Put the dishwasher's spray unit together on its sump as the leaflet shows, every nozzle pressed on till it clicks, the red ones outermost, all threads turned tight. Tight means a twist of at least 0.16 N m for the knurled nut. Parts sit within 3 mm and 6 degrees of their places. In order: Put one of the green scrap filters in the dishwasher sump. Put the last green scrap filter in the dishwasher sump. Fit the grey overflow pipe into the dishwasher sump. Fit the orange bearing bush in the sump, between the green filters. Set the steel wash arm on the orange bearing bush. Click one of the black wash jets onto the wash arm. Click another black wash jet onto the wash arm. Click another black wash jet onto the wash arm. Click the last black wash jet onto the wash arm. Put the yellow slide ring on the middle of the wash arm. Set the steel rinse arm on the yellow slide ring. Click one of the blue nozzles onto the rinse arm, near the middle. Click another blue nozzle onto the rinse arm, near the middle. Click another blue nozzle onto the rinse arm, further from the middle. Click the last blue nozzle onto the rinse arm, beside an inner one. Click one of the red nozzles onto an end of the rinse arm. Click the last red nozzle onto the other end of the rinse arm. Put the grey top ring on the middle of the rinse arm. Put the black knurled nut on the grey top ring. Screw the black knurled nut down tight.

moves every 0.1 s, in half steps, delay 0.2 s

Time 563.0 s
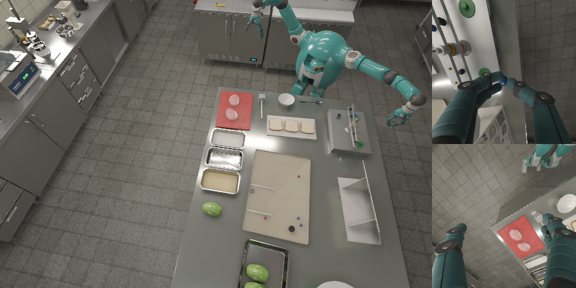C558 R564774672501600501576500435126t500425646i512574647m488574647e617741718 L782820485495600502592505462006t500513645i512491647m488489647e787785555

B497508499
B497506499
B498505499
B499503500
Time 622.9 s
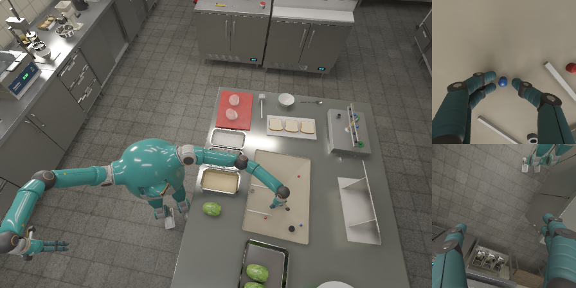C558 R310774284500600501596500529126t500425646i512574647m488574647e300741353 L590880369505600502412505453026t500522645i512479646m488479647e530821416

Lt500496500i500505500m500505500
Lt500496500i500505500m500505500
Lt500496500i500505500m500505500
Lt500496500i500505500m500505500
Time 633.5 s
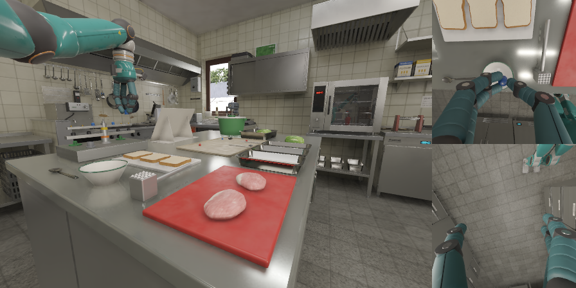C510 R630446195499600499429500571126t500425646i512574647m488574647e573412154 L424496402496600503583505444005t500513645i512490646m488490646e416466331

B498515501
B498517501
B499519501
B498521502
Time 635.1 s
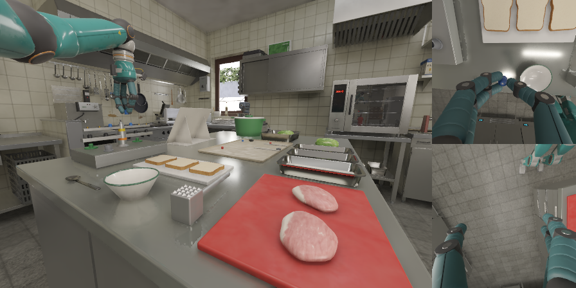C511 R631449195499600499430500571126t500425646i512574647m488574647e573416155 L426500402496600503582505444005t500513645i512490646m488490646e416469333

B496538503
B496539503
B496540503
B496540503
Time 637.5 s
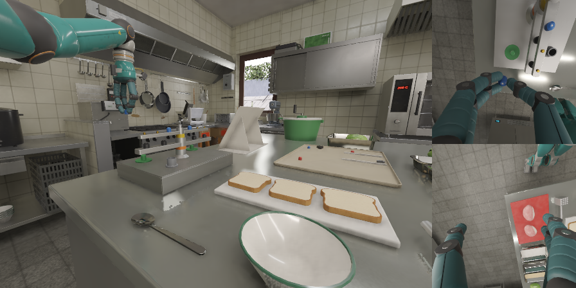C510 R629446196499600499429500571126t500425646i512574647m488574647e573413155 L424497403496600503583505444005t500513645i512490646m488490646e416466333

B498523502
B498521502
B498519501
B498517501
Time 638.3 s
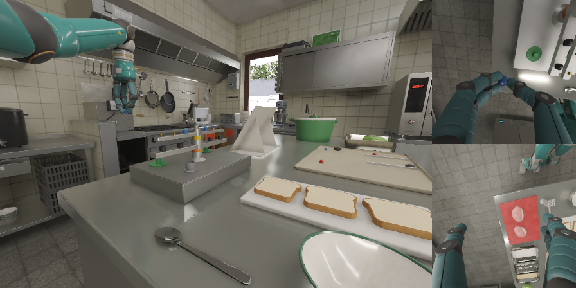C510 R629445196499600499429500571126t500425646i512574647m488574647e573412155 L424496402496600503583505444005t500513645i512490646m488490646e416466332

B499507501
B500505500
hold
hold
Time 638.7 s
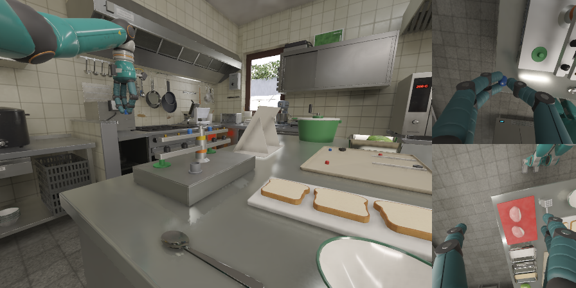C510 R630447195499600499429500571126t500425646i512574647m488574647e574414153 L424498401496600503583505444005t500513645i512490646m488490646e417468331

hold
hold
hold
hold
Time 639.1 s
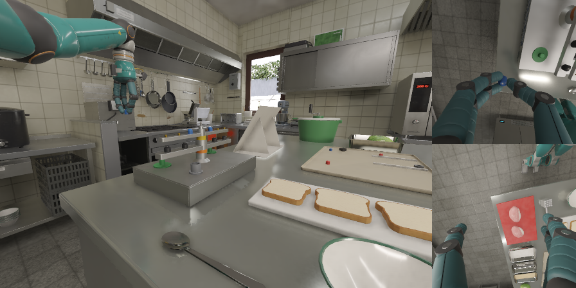C510 R630447194499600499429500571126t500425646i512574647m488574647e574414153 L424498401496600503583505444005t500513645i512490646m488490646e417468331

Lt500495499
hold
hold
L514480496
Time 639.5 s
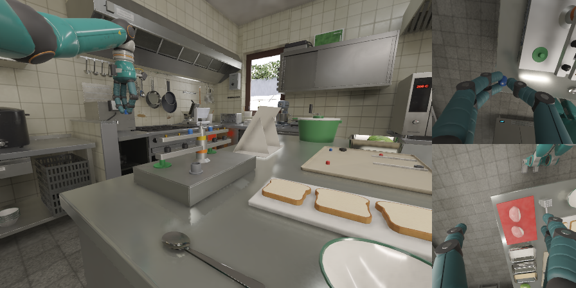C510 R630447195499600499429500571126t500425646i512574647m488574647e574414153 L424498401496600503583505444006t500513645i512490646m488490646e417468331

L534464490498500502500e514474502
L564466480496502502500e514470502
L586478472494502502500e514476500
L596492468494502502500e516486502
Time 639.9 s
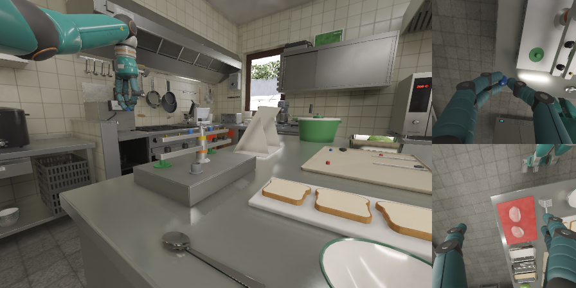C510 R630447195499600499429500571126t500425646i512574647m488574647e574414153 L428494400495600502583505444006t500513646i512490646m488490646e418465331

L598504468494502502500e522490506
L600516468494502502500e526492508
L600522468494502502500e530492508
L594532470494502502500e532494508
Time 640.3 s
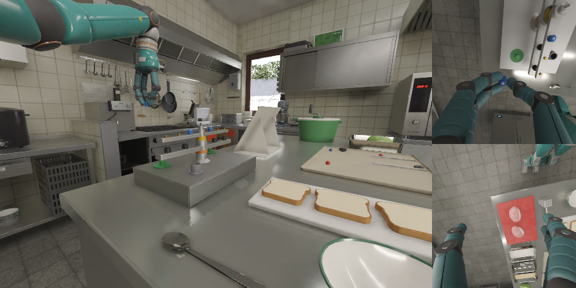C510 R630448194499600499429500571126t500425646i512574647m488574647e574414153 L447493394493600498582504443006t500513646i512490646m488490646e422462332

L584540474494500502500e534498508
L560546482494500500500
L534542490
L512526496
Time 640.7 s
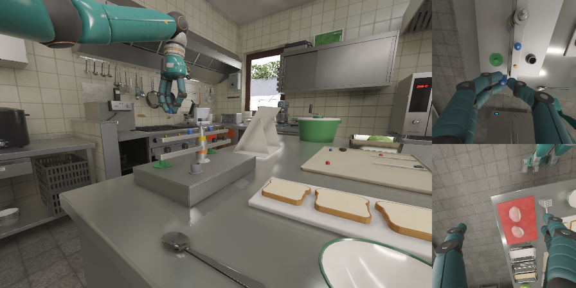C510 R630447194499600499429500571126t500425646i512574647m488574647e574414153 L467500387491599494581504442006t500513646i512490646m488490646e429461333

L502510498500500500500
hold
hold
L504522502490500506500
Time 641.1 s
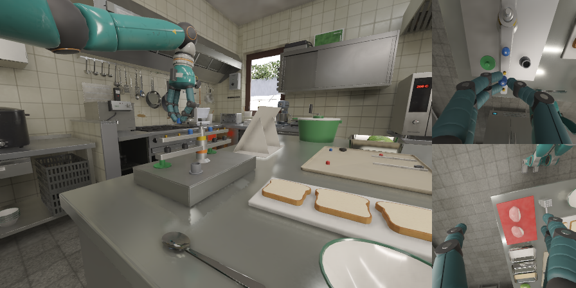C510 R630447194499600499429500571126t500425646i512574647m488574647e574414153 L472505386491599493581503442006t500513646i512490646m488490646e430463334

L506542502482500510500
L506540500486500508500e536510508
L500522500e508498502
L498510498
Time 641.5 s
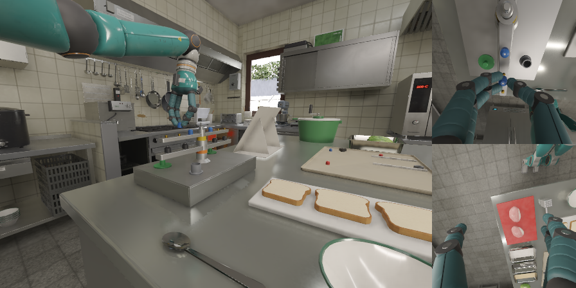C510 R630448195499600499429500571126t500425646i512574647m488574647e574414153 L472510386488598486581502441006t500513646i512490646m488490646e435465335

L498508498
L500508500
L500508500
L498506498
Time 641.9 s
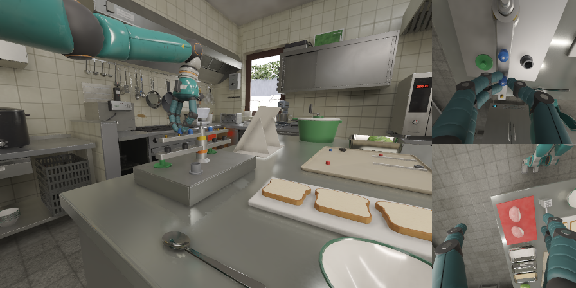C510 R630447194499600499429500571126t500425646i512574647m488574647e574414153 L472513385486598484581502442006t500513646i512490646m488490646e436465335

L494502496
L494500494
L498500496502500500500t500494497i500504498m500503499
L498502498510500494500
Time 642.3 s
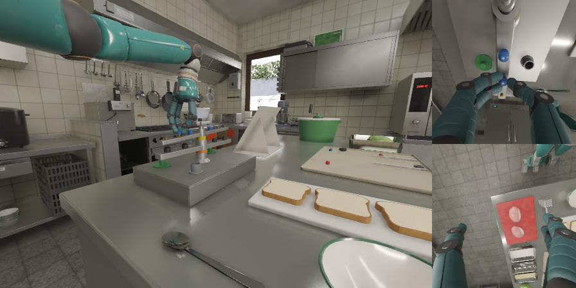C510 R630447194499600499429500571126t500425646i512574647m488574647e574414153 L472514385486598484581502442005t500513646i512490646m488490646e435465335

L496502496520500486500
L494500496526500480500
L496502496526500482500
L498502498516498488500
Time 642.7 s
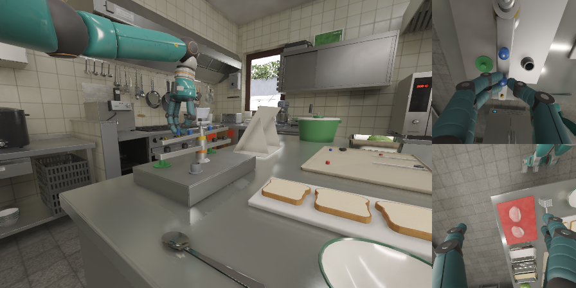C510 R630447194499600499429500571126t500425646i512574647m488574647e574414153 L471515384491599492581503442005t500513645i512490646m488490646e427464334

hold
hold
hold
L502504502t500493497i500505498m500506498
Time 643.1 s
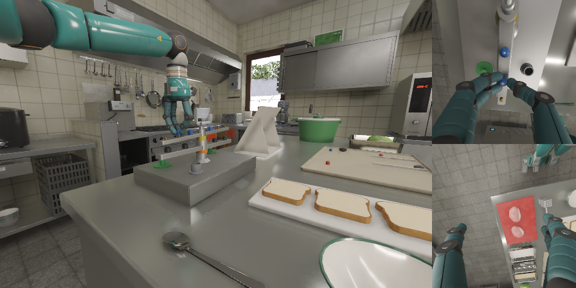C510 R630447195499600499429500571126t500425646i512574647m488574647e574414153 L471515384500600504582502442005t500513645i512490646m488490646e418462330

L502506502t500487494i500509496m500510496
L502510502t500484492i500511495m500512495
L500514500
L500518502t500485493
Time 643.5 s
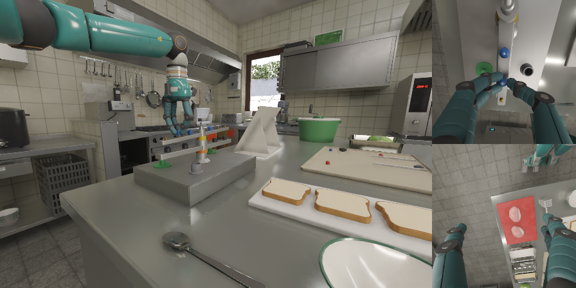C510 R630447194499600499429500571126t500425646i512574647m488574647e574414153 L471515384500600504582502443005t500512645i512490646m488490646e418462330

L500520502i500511496
L500522502
L500522502
L500520502
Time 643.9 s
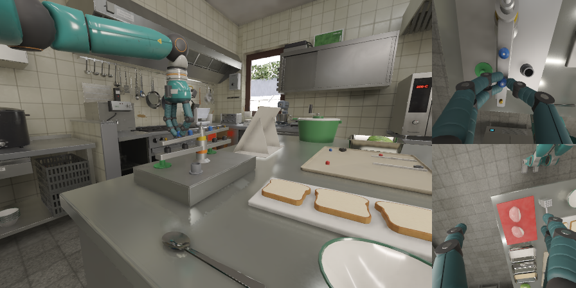C510 R630448194499600499429500571126t500425646i512574647m488574647e574414154 L471516384500600504582502443003t500511644i512491645m488491646e417463331

hold
hold
L500522502
L500526502
hold
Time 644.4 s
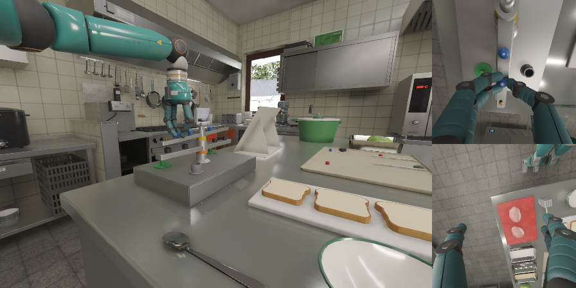C510 R630448195499600499429500571126t500425646i512574647m488574647e574414154 L471517384500600504582502443003t500511644i512491645m488491645e417463331

hold
hold
L500516504492502504500t500487495i500509497m500509497
L502506504488502508500t500489496i500507498m500508498
L502494502t500490496i500506498
